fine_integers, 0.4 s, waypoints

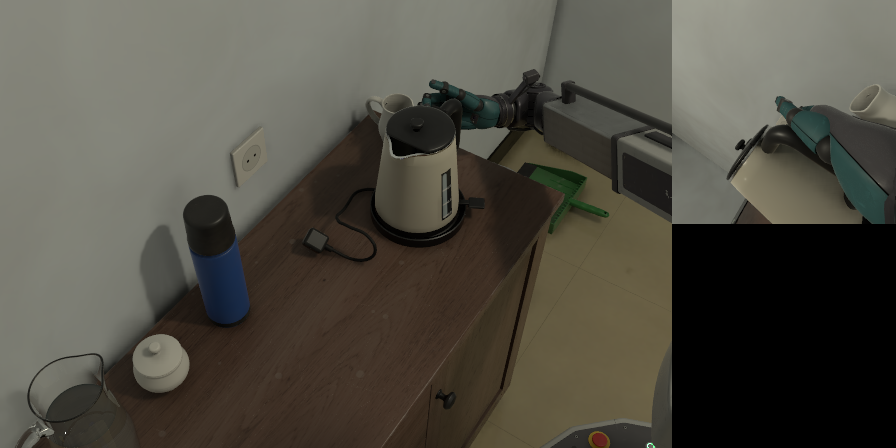R 646 -169 971, -11 98 16, 99 10 9, 0, tips 64 96 80, 23 86 110, 5 88 116, -14 86 111, -32 74 96. Camera 137 808 1959, 41 -52 -75, -81 -58 -4
64627,-16851,97103,-9715,-11895,-12642,0,6422,9557,7995,2332,8560,10971,480,8775,11563,-1354,8647,11064,-3222,7397,9576

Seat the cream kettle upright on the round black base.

64573,-19361,97103,-9699,-11878,-12645,0,6447,9529,7956,2369,8852,10995,482,9342,11613,-1358,8768,11065,-3284,7616,9592
